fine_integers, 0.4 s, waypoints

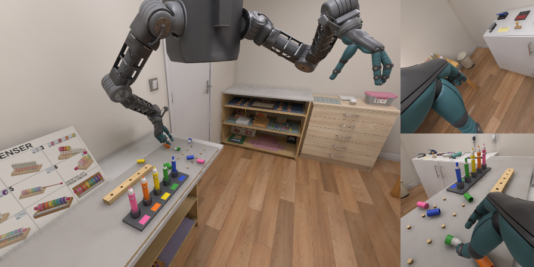R -134 -167 69, 44 44 -78, 71 -71 0, 20, tips 15 23 125, 15 71 126, 6 43 74, -10 40 66. L 543 168 477, 0 0 -100, -100 0 0, 96, tips 15 12 123, 21 -106 124, 4 -106 125, -13 -107 122. Base. Camera 749 -546 570, -75 50 -43, 56 83 -1
-13359,-16679,6892,-25376,-10497,-8953,1963,1511,2255,12461,1502,7127,12589,616,4310,7388,-998,4001,6567,54250,16808,47719,22219,-22207,-1,9600,1511,1199,12309,2107,-10566,12423,401,-10621,12530,-1250,-10690,12154,0,0,0

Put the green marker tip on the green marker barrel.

-9826,-14027,3289,-25269,-10701,-8782,1954,1501,2267,12461,1486,7131,12584,602,4325,7350,-1025,4043,6499,54261,16799,47719,22222,-22202,3,9600,1511,1199,12309,2107,-10566,12423,401,-10621,12529,-1250,-10690,12154,-2,-2,0
